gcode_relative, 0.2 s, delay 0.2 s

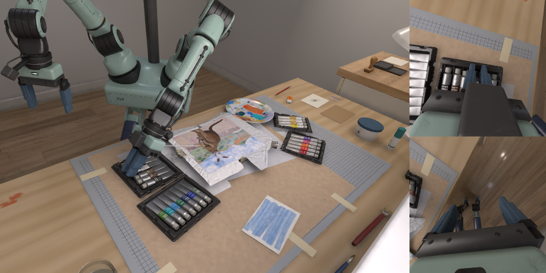R 393 -173 144, 0 0 -100, 0 -100 0, 94. L 495 81 25, 46 -41 -79, -67 -75 0, 14. Camera 1028 285 561, -81 -1 -59, -8 99 10

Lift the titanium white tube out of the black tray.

T2 G91 G1 X0.0 Y0.0 Z3.1 A0.0 B0.0 C0.0 S0.0
